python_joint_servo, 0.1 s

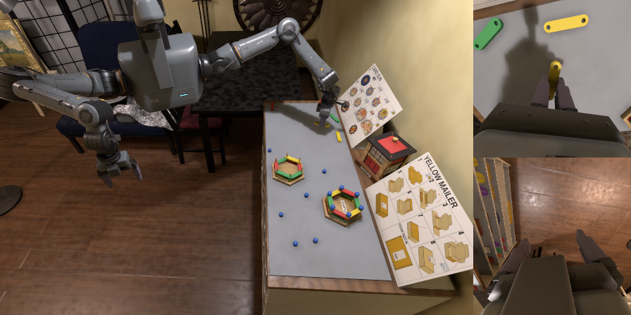R joints 132 38 -122 110 -75 29 156, 463 -222 277, 0 0 -100, 0 -100 0, 94. L joints 2 112 -55 82 -39 28 -46, 217 759 75, 0 1 -100, 76 -64 0, 17. Torso joints 523. Base. Camera 1121 44 1011, -65 16 -75, 28 96 -4
right.servo_j([2.306, 0.659, -2.136, 1.916, -1.310, 0.502, 2.730])
right.gripper.move(0.094)
left.servo_j([0.034, 1.952, -0.954, 1.427, -0.689, 0.484, -0.810])
left.gripper.move(0.017)
torso.move(0.523)
base.move(0.000, 0.000, 0.000)

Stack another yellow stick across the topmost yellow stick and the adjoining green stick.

left.servo_j([-0.026, 1.981, -0.841, 1.498, -0.728, 0.463, -0.900])
left.gripper.move(0.000)
